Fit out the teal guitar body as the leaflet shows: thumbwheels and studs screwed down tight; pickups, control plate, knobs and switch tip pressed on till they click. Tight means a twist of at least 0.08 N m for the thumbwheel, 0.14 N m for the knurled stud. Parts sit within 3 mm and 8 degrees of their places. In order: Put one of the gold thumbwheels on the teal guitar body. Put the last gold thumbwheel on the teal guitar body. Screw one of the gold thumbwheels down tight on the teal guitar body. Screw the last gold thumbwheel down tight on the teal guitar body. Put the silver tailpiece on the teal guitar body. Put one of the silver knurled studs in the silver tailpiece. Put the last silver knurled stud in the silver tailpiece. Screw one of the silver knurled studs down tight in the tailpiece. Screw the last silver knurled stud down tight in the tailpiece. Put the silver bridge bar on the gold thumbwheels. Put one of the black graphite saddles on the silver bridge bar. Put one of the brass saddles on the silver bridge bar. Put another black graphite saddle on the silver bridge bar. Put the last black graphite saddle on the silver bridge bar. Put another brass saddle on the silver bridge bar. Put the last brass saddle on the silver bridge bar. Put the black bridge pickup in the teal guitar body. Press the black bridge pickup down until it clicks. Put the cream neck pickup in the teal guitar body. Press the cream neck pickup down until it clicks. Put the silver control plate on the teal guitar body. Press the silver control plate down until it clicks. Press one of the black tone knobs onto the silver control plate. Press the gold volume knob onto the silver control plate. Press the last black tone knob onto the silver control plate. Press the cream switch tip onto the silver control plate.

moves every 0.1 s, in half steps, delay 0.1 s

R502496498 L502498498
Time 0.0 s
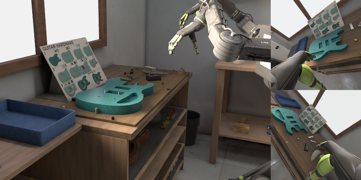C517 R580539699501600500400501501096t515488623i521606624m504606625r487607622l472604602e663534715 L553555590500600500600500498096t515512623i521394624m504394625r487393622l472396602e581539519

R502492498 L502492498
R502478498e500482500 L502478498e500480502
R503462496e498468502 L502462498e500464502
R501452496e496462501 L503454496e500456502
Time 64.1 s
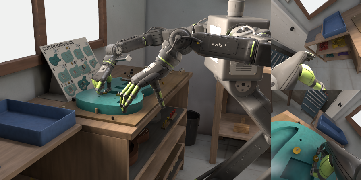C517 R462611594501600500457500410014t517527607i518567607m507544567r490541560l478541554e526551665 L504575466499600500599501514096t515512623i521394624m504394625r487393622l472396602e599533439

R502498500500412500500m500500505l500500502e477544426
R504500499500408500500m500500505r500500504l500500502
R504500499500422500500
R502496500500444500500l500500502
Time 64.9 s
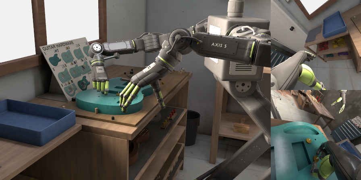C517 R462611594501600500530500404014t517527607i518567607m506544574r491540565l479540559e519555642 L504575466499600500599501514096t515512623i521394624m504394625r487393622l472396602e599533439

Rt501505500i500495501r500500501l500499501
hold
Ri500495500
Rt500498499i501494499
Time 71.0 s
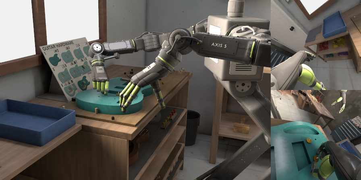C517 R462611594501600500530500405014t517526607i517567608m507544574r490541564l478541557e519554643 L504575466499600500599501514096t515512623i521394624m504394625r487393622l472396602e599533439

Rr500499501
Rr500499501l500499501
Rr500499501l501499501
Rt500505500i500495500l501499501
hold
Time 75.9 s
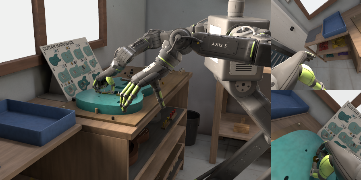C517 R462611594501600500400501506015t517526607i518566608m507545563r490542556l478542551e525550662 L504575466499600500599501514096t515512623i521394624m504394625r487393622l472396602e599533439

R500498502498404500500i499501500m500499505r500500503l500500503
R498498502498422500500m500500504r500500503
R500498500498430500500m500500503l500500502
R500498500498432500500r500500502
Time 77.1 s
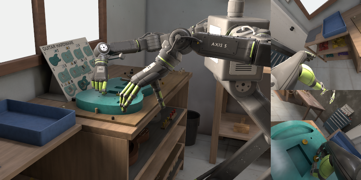C517 R462612594502600500516500401014t517526607i517567608m507543573r490541564l478540557e520555646 L504575466499600500599501514096t515512623i521394624m504394625r487393622l472396602e599533439

Rl501499502
hold
hold
R502498502t500501500i500499500m500500501r500500501
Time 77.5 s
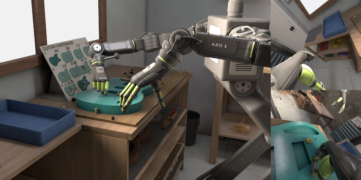C517 R462612594501600500530500404014t517526607i517567608m507543574r490541565l479540559e519554643 L504575466499600500599501514096t515512623i521394624m504394625r487393622l472396602e599533439

Rt501505500i501495500
hold
Rt500503500i500495500
Rt500498499
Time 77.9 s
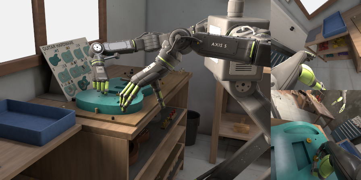C517 R462612594501600500529500404009t517529607i518563608m507543574r490541566l479539559e519554643 L504575466499600500599501514096t515512623i521394624m504394625r487393622l472396602e599533439

R504498501500498500500t500501498i500497498m500500499r500500499
Rt501506497i501495497m500500497r500500497l500500497
R502498502500500500500t501509497i501493496
Rt501506498i501495498m500500497r500500497l501500497
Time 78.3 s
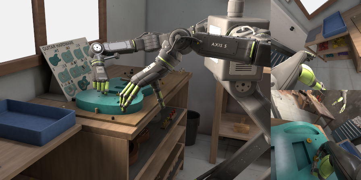C517 R462612594501600500530500405008t517529606i518562607m507543572r490541563l479540557e519554643 L504575466499600500599501514096t515512623i521394624m504394625r487393622l472396602e599533439

R502496502500516500500t500503499i500497499m500500497r500500497l501501498
R502496502500540500500m500500497l501501498
R502498502500562500500m500500497r500500497l500500498
R502498502500578500500m500500497l500500498
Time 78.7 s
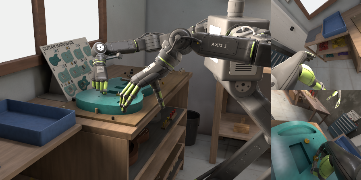C517 R462611594501600501504501400008t517530606i518562607m507543568r491541561l479540555e522556653 L504575466499600500599501514096t515512623i521394624m504394625r487393622l472396602e599533439

R502498502500586500500i501496498m500500497r499500497l500500498
R502498502498584502500t501503498m500500497l500501498
R502498502498578502500t501504498i501495498m500500497r500501498l500501498
R502498502498576500500t501505497i501494497m500501498
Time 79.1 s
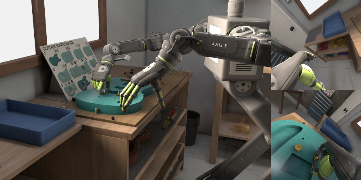C517 R462611594500600500446501416007t517530606i518562607m507543565r490541558l478541552e528556666 L504575466499600500599501514096t515512623i521394624m504394625r487393622l472396602e599533439

R502498502498576500500t501506497i501493497m500501498r500501499l500501499
R502498500500576500500m500501499r499501499
R502498500500578500500
R502500502500588500500
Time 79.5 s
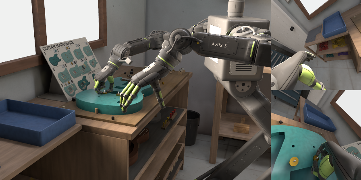C517 R462611594501600500410501457008t516531606i518562607m507545563r490542557l478542551e529555667 L504575466499600500599501514096t515512623i521394624m504394625r487393622l472396602e599533439

R502500502500600498500r500501499
R502500502500608498500
R502500502500614500500
R502498502502618500500e471516397
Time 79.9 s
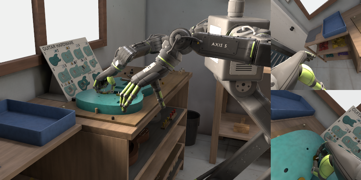C517 R463611594501600498405501532008t516531606i518562607m507545563r490543556l478542551e524560654 L504575466499600500599501514096t515512623i521394624m504394625r487393622l472396602e599533439

R502498502502620498500
R502498502502620498500e479504380
R502500502502618498500e481478383
R504500503502604498500e483458397
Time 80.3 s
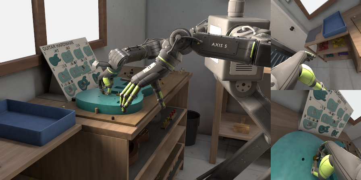C517 R463611594500600499464501593008t516531606i518562607m507545563r490543556l478542551e519560631 L504576466499600500599501514096t515512623i521394624m504394625r487393622l472396602e599533439

R501498504500582498500
R503498504500550498500
R503498504500522498500
hold
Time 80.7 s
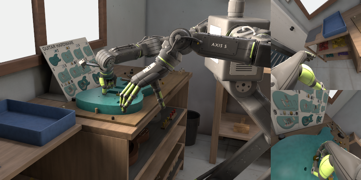C517 R463611594499600500503500600008t516531607i518562607m507545563r490543556l478542551e518556620 L504576466499600500599501514096t515512623i521394624m504394625r487393622l472396602e598533439

hold
Rt503506498
R501498504500498498500t502503499i501497499
R501498504500492498500t500499500i500501500
R501498504500474498500t500497500i500502500e497494526
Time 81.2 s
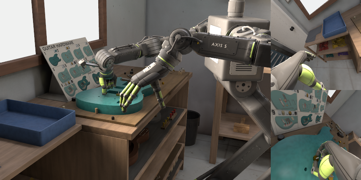C517 R463611594499600500502500600008t516531607i518562608m507545563r490543556l478542551e518556620 L504575466499600500599501514096t515512623i521394624m504394625r487393622l472396602e599533439

R501498504500452498500t499496501i499504500e493486550
R501498504500422498500
R501498504500396498500t500498500e501484601
R501498504500386498500t500499499
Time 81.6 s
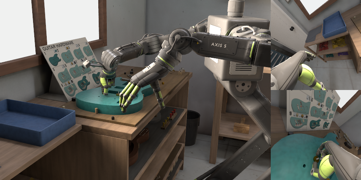C517 R462611594500600500458500591014t515527608i517566608m507545563r490543556l478542551e518554636 L504576466499600500599501514096t515512623i521394624m504394625r487393622l472396602e599533439

R504500503498384498500
R502498500498382498500t500500499
R500498500500384500500
R498498500498390500500
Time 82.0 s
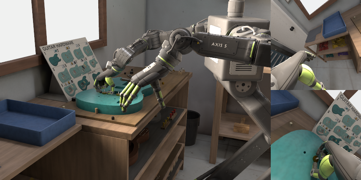C517 R462612595502600500403501526015t516526606i517566608m507545563r490543556l478542551e523551658 L504575466499600500599501514096t515512623i521394624m504394625r487393622l472396602e599533439

R500498500498396500500e526482562
R500498500498408502500
R500498500498422500500
R498498500498428500500
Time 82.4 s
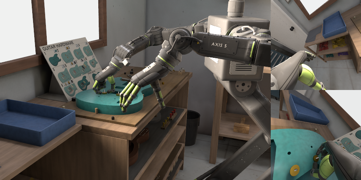C517 R462612594501600501411501455014t516526606i517566607m507545563r490543556l478542551e527548667 L504575466499600500599501514096t515512623i521394624m504394625r487393622l472396602e599533439

R498496500498432500500
R500496500498432500500
R502498500498430500500m500500501r500500501l500500501
R502498500498430500500t501501500m500499505r500500503l501498503
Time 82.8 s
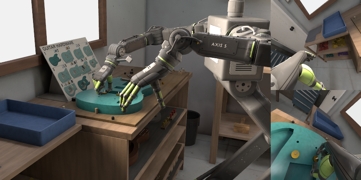C517 R462611594501600500444501417014t516526606i517566608m507545563r490543556l478542551e527550666 L504575466499600500599501514096t515512623i521394624m504394625r487393622l472396602e599533439

R502496498500422502500m500499507r500499504l500499502e484538450
R502498500500412502500m500499507r500497504l501498505e476540422
R504500501500414500500t501500500m499500506r500498505l500499503
R504500501500428500500r500500504l500500503
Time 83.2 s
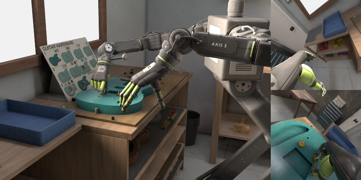C517 R462611594501600500500500400013t516527606i517566608m507543570r490541560l478540555e522556651 L504575466499600500599501514096t515512623i521394624m504394625r487393622l472396602e599533439

R502498500500450500500m500500503r500500504l500500502
R502496502500476500500i500501500r500500502
Rm500500501r500500502
Rr500500501l501500501
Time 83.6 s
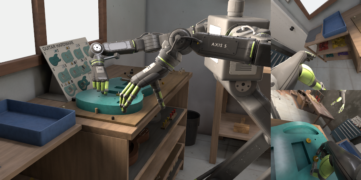C517 R462611594501600500530499404013t517527606i517567608m506543574r490540565l478540558e519555642 L504576465499600500599500514096t515512623i521394624m504394625r487393622l472396602e599533439

Rr500500501
R502498500t500505500i500495500l501499502
hold
hold
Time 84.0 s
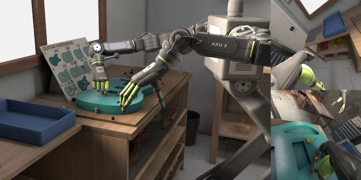C517 R462611594501600500529500404011t517528606i517565608m506543574r490540566l479539559e519554642 L504575466499600500599501514096t515512623i521394624m504394625r487393622l472396602e599533439

Rt500498500i500495500
Rt500499499i500499499
Rt501503498i501496498m500500499r500500499l500501499
Rt501507497i501494496m500500497r500500497l500500497
